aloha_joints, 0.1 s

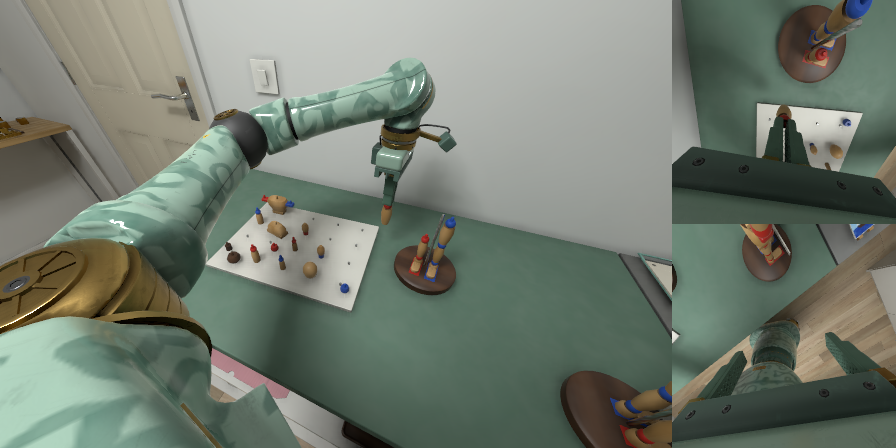R joints 135 44 -81 124 -100 126 -139, 379 -161 263, 0 0 -100, 0 -100 0, 110. L joints 109 50 -79 89 139 -129 17, 576 310 148, -1 -1 -100, -93 -36 1, 5. Torso joints 181. Base. Head 48 40. Camera 198 63 441, 51 57 -64, 74 -67 0
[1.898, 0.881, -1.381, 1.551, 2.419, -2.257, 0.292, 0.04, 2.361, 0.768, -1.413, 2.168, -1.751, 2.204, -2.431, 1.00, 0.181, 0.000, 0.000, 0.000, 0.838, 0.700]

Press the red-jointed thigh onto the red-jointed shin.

[2.004, 0.771, -1.434, 1.530, 2.519, -2.289, 0.417, 0.00, 2.360, 0.768, -1.413, 2.168, -1.751, 2.203, -2.431, 1.00, 0.181, 0.000, 0.000, 0.000, 0.838, 0.700]
